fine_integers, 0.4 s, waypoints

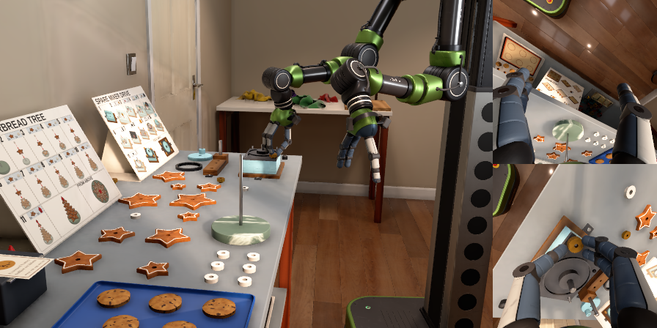R 544 56 939, 24 20 -95, 74 60 31, 21, tips 0 -20 145, 12 19 146, -12 18 147. L 336 447 983, 0 0 -100, -39 92 0, 126, tips 0 75 145, 12 -74 147, -12 -74 147. Base. Camera 574 1664 1302, 4 -97 -25, -100 -4 1
54362,5571,93924,12789,26848,4296,2077,0,-1962,14511,1151,1854,14642,-1152,1795,14656,33621,44654,98294,6185,-30785,32,12610,0,7515,14545,1152,-7406,14655,-1152,-7405,14655,0,0,0

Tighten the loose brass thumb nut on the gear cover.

54868,5308,93929,-3551,31168,4839,2067,0,-1890,14503,1151,1871,14643,-1151,1835,14658,33622,44655,98292,6186,-30791,15,12610,0,7519,14542,1151,-7410,14652,-1152,-7410,14652,-6,-6,-2
